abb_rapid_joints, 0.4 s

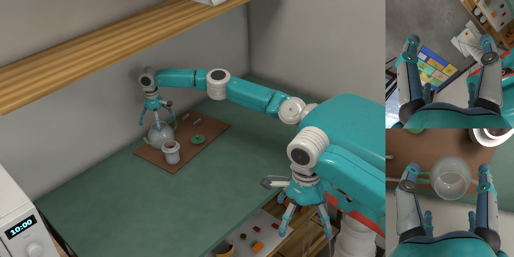R joints 52 93 -54 31 -81 93 159, 304 -810 137, -1 -1 -100, 89 -45 -1, 126, tips 0 -73 123, 72 0 125, 0 72 123, -72 0 125. L joints 113 39 -63 84 -65 109 -14, 413 71 344, 0 0 -100, 0 -100 0, 126, tips 0 73 123, 73 0 123, 0 -73 123, -73 0 123. Torso joints 427. Base. Camera 949 484 1109, -43 -68 -59, -79 60 -12
T_ROB_R: MoveAbsJ [51.7,93.0,-54.0,31.4,-81.2,93.4,159.3], vmax, fine, tool0;
T_ROB_R: g_MoveTo 126.1;
T_ROB_R: Set_thumb [0.0,-72.6,122.7];
T_ROB_R: Set_index [71.8,0.0,124.7];
T_ROB_R: Set_middle [0.0,72.4,122.8];
T_ROB_R: Set_ring [-72.3,0.0,124.6];
T_ROB_L: MoveAbsJ [113.0,39.2,-63.0,83.6,-65.0,108.8,-14.3], vmax, fine, tool0;
T_ROB_L: g_MoveTo 126.1;
T_ROB_L: Set_thumb [0.0,72.7,123.1];
T_ROB_L: Set_index [72.8,0.0,123.1];
T_ROB_L: Set_middle [0.0,-72.8,123.1];
T_ROB_L: Set_ring [-72.8,0.0,123.1];
Set_torso [426.8];
Set_base [0.0,0.0,0.0];

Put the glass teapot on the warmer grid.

T_ROB_R: MoveAbsJ [49.6,93.6,-53.7,33.5,-79.6,92.2,160.5], vmax, fine, tool0;
T_ROB_R: Set_thumb [0.0,-72.1,122.8];
T_ROB_R: Set_index [72.5,0.0,123.1];
T_ROB_R: Set_middle [0.0,72.3,123.0];
T_ROB_R: Set_ring [-72.9,0.0,123.1];
